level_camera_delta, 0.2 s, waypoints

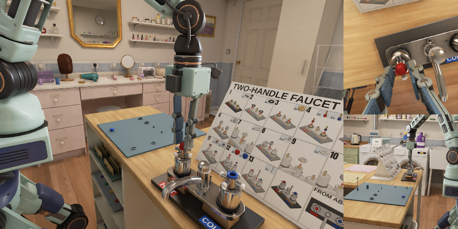R 38 216 463, 0 100 0, 64 0 -77, 28. Base. Camera 362, 1 31 95, 100 -3 0

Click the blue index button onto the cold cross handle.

R500491500 B500500500
